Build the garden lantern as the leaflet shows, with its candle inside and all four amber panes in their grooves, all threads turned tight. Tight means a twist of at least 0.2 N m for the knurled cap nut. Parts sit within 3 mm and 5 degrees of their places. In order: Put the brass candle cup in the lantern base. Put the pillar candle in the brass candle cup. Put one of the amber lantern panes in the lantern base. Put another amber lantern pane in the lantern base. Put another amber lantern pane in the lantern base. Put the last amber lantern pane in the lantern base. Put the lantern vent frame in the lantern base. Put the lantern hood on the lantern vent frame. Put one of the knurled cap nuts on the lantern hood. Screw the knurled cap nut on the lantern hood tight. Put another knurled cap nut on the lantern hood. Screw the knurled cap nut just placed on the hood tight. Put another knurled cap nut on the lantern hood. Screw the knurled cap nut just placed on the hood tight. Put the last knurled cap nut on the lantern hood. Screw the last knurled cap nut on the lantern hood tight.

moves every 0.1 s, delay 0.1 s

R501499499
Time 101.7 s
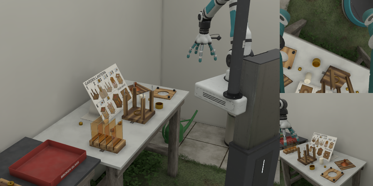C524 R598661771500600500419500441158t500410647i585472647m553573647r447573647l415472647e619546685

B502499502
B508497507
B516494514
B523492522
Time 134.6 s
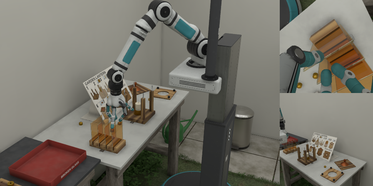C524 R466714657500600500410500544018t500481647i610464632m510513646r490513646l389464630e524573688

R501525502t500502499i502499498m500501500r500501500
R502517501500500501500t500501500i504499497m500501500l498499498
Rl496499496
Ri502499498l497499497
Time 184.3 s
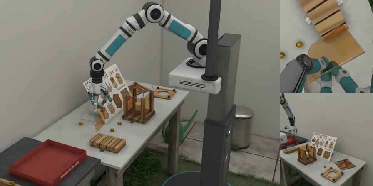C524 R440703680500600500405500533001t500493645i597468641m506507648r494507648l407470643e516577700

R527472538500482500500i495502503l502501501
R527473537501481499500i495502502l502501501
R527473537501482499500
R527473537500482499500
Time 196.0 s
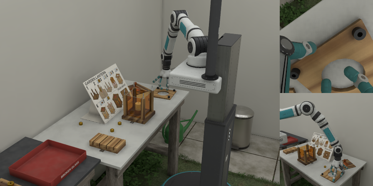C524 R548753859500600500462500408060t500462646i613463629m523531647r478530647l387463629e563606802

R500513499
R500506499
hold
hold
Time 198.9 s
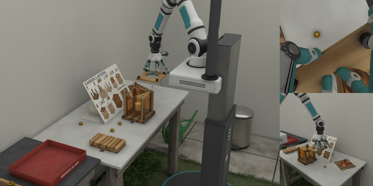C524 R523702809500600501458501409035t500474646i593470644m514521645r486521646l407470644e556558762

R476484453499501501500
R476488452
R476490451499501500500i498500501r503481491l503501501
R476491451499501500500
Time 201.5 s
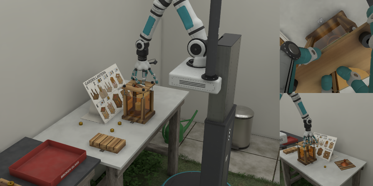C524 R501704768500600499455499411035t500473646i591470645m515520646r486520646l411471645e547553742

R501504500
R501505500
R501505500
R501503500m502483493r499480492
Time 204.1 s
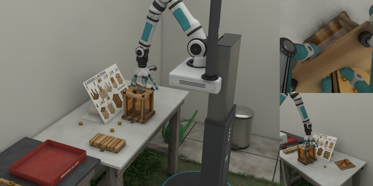C524 R501715768500600500454500411051t500465646i596468642m519526646r480526646l404469642e538559747

R501486501i509497493l489496491
R501475500i507498493
R502469500i506498494l494498495
R502469500i504499496
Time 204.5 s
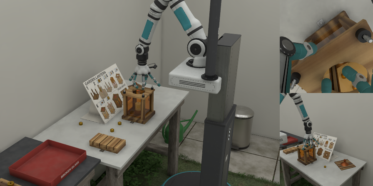C524 R501709768500600500454500411056t500464647i608465633m521528647r479529646l391465632e542556744

R501480500i502499498
R501493500499500500500
hold
R501500501i504499496
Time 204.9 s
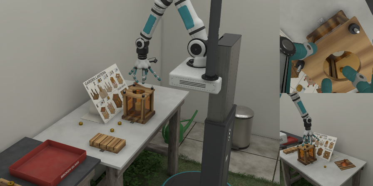C524 R501701768499600499454499411056t500464647i608465633m521528647r479529646l387464629e548552741

hold
hold
Rt500497501i502499498m502503501r498502501l501500501
Rt500485504i496501503m510513504r491512504l507502506
Rt500468505i487504509m521529504r479528505l517505513
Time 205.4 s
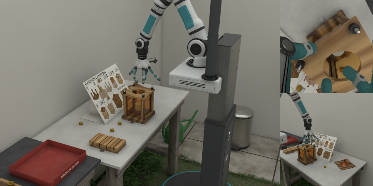C524 R501701768500600499454499411058t500462647i608465634m522530647r478530647l388464630e548552741

Rt500458501i481507511m527538500r473537500l524508515
Rt500463496i484506508m524533496r476532496l521507512
Rt500476495
Rt500487497
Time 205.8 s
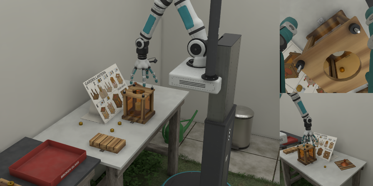C524 R501701768500600499454499411150t500418649i587472646m549568649r451567649l411471645e548552741

Ri499500500
hold
Rt500501500
R501493503t500505500i496501500m498497500r502497500l504501500
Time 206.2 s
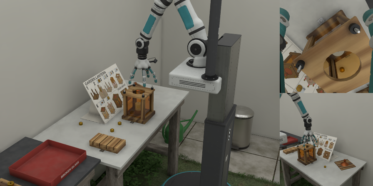C524 R501701768500600499454499411158t500409647i585472646m553573647r447572647l414472646e548552741

R500483508500499500500t500508500i493502500m496494500r504494500l507502500
R499481520500496500500t500510500i491503500m494492500r506492500l510503500
R497489535500493500500t500510500i490503500m494492500r506492500l510503500
R495502545500492500500t500508500i490503500m494492500r507492500l510503500
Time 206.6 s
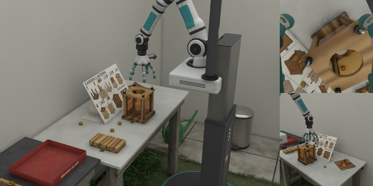C524 R501695774500600499458499409146t500419647i577475647m548566647r452565647l423475647e551551741

R495512549501492500500t500506500i490503500m494492500r507491500l510503500
R495517549501492500500t500505499i489504500m494492499r507491500l511504500
R495519547501491500500t500505499i489504500m494492499r507491500l511504500
R495520546501491501500t500507500i489504500m494491500r506491500l511504500
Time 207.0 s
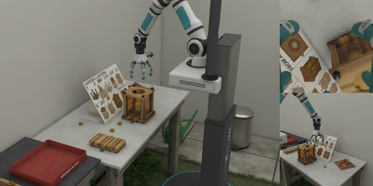C524 R498701795500600499469499405124t500427647i565479647m541556647r460555647l435479647e546557752

R495521546501492501500t500508500i489503500m494491500r507491500l511504500
R495521547501492500500t500509500i489503500m493491500r507490500l511504500
R495521546501492500500t500509500i489503500m493490500r507490500l511504500
R495521546501492500500t500509500i489504500m493490500r507490500l511503500
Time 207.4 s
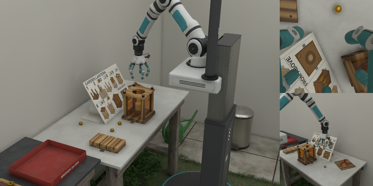C524 R495710816500600499482499402100t500437647i552483647m533546646r468544647l448483647e541568766

R495521546501492500500t500509500i489504500m493490500r507490500l512503500
R495521546501491501500t500509500i488504500m493490500r507490500l512503500
R495521546501492501500t500510500i488504500m493490500r507490500l512504500
R495521546501492500500t500510500i495502500m493491500r503495500l505502500
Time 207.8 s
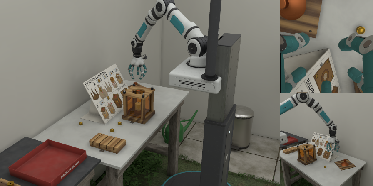C524 R493720836500600499495499400074t500448647i539487647m525534647r476533647l461487647e538583778

R494521545501492500500t500511500i495502500m497496500r503495500l505502500
R494521544501492501500t500511500i496501500m497496500l503501500
R495520543501492501500t500511500l503501500
R496517538501493501500t500505498i491503497m494492497r506493497l509503497
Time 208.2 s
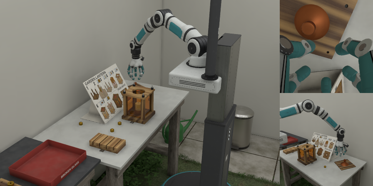C524 R490729856500600499507499400055t500461647i533489647m520528647r480527647l467489647e536602788

R496514530501494500500t500501500i499500500m499499500r501500500l501500500
R498508519t500501500r501500500l501500500
R500503508t500502501r498503501l497499501
R500499501501500501500
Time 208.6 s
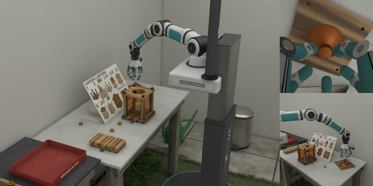C524 R489735867500600499514499401049t500465646i530490647m519525646r482525646l470490646e536620793

Ri501500500
hold
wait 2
R500498498
hold
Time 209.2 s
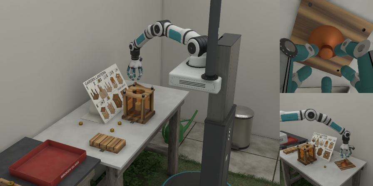C524 R488735867500600500514500401049t500467647i531490647m519526647r481527647l469490646e536620793

R500499498
hold
hold
R501512499t500502500i498501500m499499500r501498500l501501500
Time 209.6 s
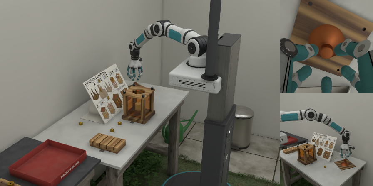C524 R488735867500600500514500401049t500467647i531490647m519526647r481527647l469490646e536620793

R501526499t500505500i495502500m497497500r503496500l504502500
R501530498t500501500i499500500m499499500r500499500l501500500
R500523499t500506498i491503497m495492497r505493497l509503497
R500512499t500502500i498500500m499499500r501499500l501500500
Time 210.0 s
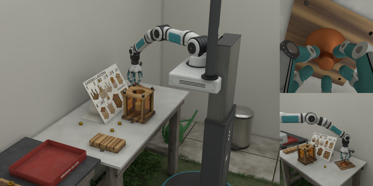C524 R488745867500600500514500401044t500470647i528491647m517524647r482524647l471491646e536628794

R501503499t500503499i496501499m498497499r503497499l504501499
R501499499t500508497i489503496m493491496r507491496l510503496
Rt500501500i499500500m500500501r500500501l499500500
Rl498499502
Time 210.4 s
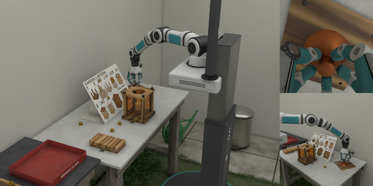C524 R488747867500600500514500401029t500476644i521493644m513518644r487518644l479493644e536632794

R500498499500499500500t500499502i505499502m501502502r498502502l498499503
Rt500505501m498497501r502496501l504501502
Rt500509500i502500501m495493500r505492500l509503500
R501499499t500511500m494491500r507491500l511504500
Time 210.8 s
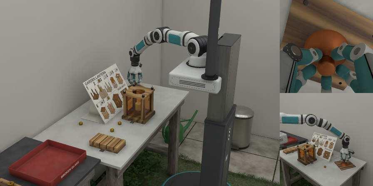C524 R488747867500600500515500401030t500478646i524492646m513518646r486519647l477492647e536632794

R501499499500501500500t500503500i498500500m499498499r502498499l503501499
Rt500508495i487504494m493490492r507491493l511504493
Rt500515488i477507487m486481483r513482484l520507484
Rt500514490i482506489m487483486r511484487l518506487
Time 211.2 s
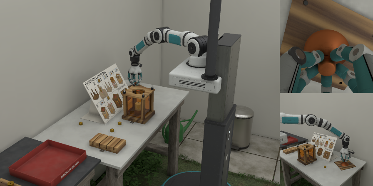C524 R488747867500600500514500401023t500481647i520493645m512516646r489515646l483494646e536632794

R501496499t500513492i486505492m488484488r509486489l516505490
R501483499i487505493m489485489r509487490l515505491
R500468499
R500455496500499500500i486505492m488484488r510486489l517506489
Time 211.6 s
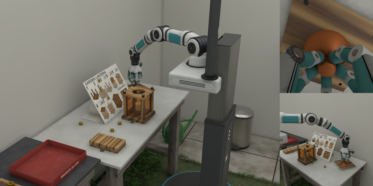C524 R488743867500600500514500401022t500481645i519494644m511515645r489514645l483494645e536629794

R501448491t500516491i483506490m486482486r512483488l519506488
R501444486500499500500t500517489i480507488m485479483r514481485l522507485
R502444483500498500500t500518489i479507487m484478482r514480484l523508484
R502445482
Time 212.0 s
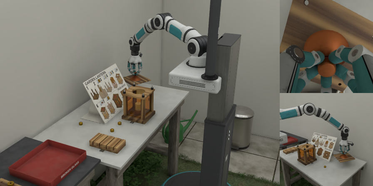C524 R488722863499600500515500401021t500481645i519494644m511515645r489514645l483494645e537609791

R501445481500498499500
R501446480500497499500
R501446478
R502447478499498500500
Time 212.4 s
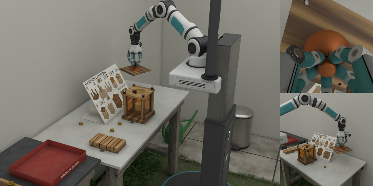C524 R489699855500600501519501402021t500481645i519494644m511515645r489514645l483494645e540588783

R502449476499497500500
R503457467499496500500
R503468457499495500500
R503484450500494499500
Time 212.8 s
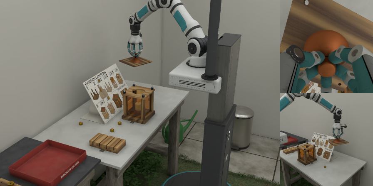C524 R490679843499600500523500403021t500481645i519494644m511515645r489514645l483494645e544571772

R503496446500494499500
R504502444499494500500
R505502444499494500500
R505501444499494500500
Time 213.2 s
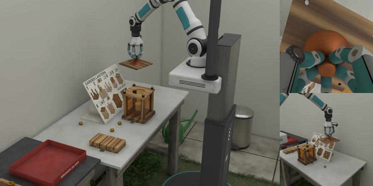C524 R491678819500600500532500405021t500481645i519494644m511515645r489514645l483494645e548559759

R505501444500494500500
R504501444500494500500
R504502444499493500500
R505502445499493500500t500518489r514481485l522508485
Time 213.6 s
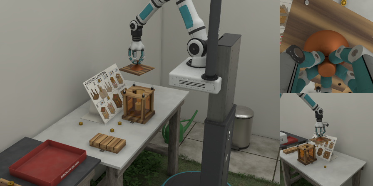C524 R492679795500600501541501409021t500481645i519494644m511515645r489514645l483494645e553552746

R505502445499494500500
R505501445499494500500
R505502445499494500500
R504508448499494500500
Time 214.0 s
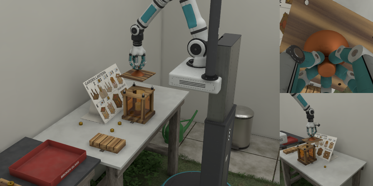C524 R494681771500600501549500413021t500481645i519494644m511515645r489514645l483494645e557547736

R504514455499495500500
R503520472499497500500
R502523488
R501516497
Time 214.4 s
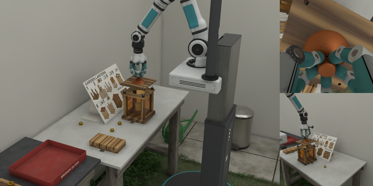C524 R495688754500600500555500416021t500481645i519494644m511516645r489514645l483494645e557547730

hold
hold
hold
R502498501
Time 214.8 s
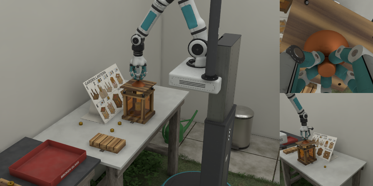C524 R495691754500600500555500416021t500481645i519494644m511516645r489514645l483494645e553548731

hold
R502499503
hold
hold
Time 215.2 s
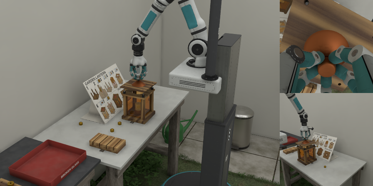C524 R495691755500600500554500416021t500481645i519494644m511516645r489514645l483494645e554548732

hold
R502499500500499500500
R502501500501498500500
R502503500501498500500
R501504500500498500500
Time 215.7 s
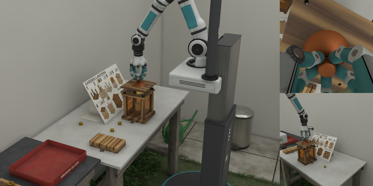C524 R495692755500600500556500417021t500481645i519494644m511516645r489514645l483494645e553548732

R501504500
R501504500
R502504500
R502504500
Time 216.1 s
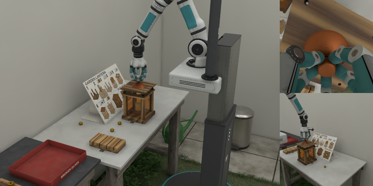C524 R495694754501600500557500418021t500481645i519494644m511516645r489514645l483494645e551549732

R502504500
R501504501
R501505501i479506487r514482486l521508486
R502505501
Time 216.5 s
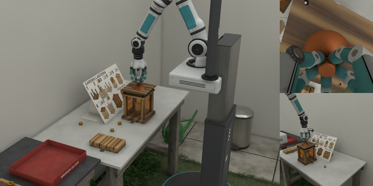C524 R495696754501600500557500418021t500481645i519494644m511516645r489514645l483494645e549550733

R502504500
hold
hold
Rt500513492i485504491m488483488r510487491l515506491
R501500501500501500500t500504498i495501498m496495497r503496498l505502498
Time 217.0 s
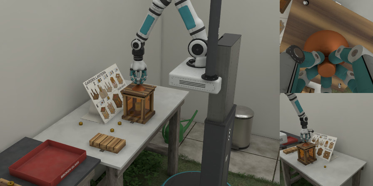C524 R495698754500600500557500418021t500481645i519494644m511516645r489514645l483494645e548551734

Rt500499500i501500500m500501500r500501500l499500500
hold
Rt500499500m500500499r500500499
R502500500i501500500m500500499r500500499l500500499
Rt500497500i503499500m502502500r498502500l497499500
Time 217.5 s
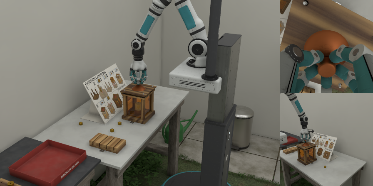C524 R495698755501600500556500417026t500479645i520494644m512518646r488516645l481494645e547551734

Rt500492500i508497501m505506500r495507500l491497500
Rt500491501i509497502m506507501r494508501l490496501
Rt500494501m504505501r496506501l493498501
R501497501i503499501
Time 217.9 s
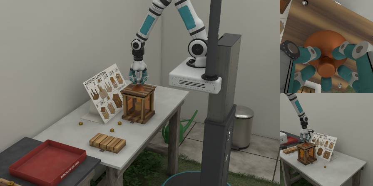C524 R495699754501600500556500417040t500471646i528491645m516523646r484522645l473491646e548551734

R501487501i500500501r499501501l499500501
R502476500
R502470500
R502471500
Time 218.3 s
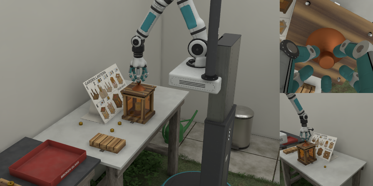C524 R495692754500600500556500417044t500470647i529491646m517524646r482524646l471491647e552549732

R501481501
hold
hold
hold
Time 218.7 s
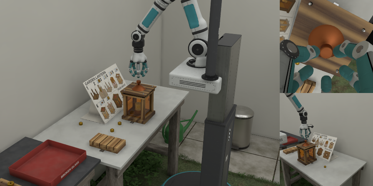C524 R495685754500600500556500417044t500470647i529491647m517524646r482524646l471491647e558546730

hold
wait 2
R501500499
hold
hold
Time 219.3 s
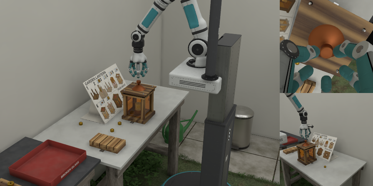C524 R495686754501600500556500417044t500470647i529491647m517524646r482524646l471491647e558546730

R502499501
hold
B500503500
B500513500
B500526500
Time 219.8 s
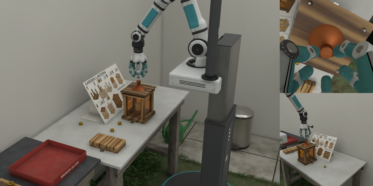C524 R495686754500600500556500417044t500470647i529491647m517524646r482524646l471491647e557546729

B501538500
B501547500
B501552499
B501553499
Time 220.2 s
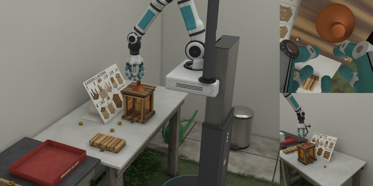C524 R488686741500600500556500417044t500470647i529491647m517524646r482524646l471491647e550546716

B501549500
B500541500
B500530500
B500517500
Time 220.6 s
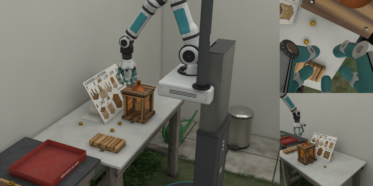C524 R478686722501600501556500417044t500470647i529491647m517524646r482524646l471491647e541546698

hold
hold
hold
hold
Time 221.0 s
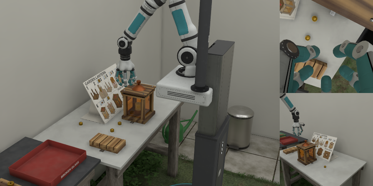C524 R477686719500600500556500417044t500470647i529491647m517524646r482524646l471491647e539546694

hold
hold
hold
hold
